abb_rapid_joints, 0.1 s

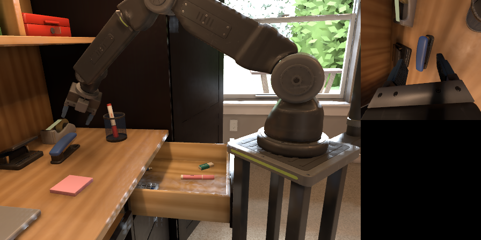R joints -30 53 75 -8 15 59, 593 285 265, 53 27 -80, -24 -86 -45, 66. Camera -276 460 486, 79 -54 -29, -57 -82 -4
MoveAbsJ [-30.4,53.4,74.8,-7.5,15.1,59.0], vmax, fine, tool0;
g_MoveTo 66.4;

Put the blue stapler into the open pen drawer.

MoveAbsJ [-33.9,57.9,65.2,-9.8,27.3,70.2], vmax, fine, tool0;
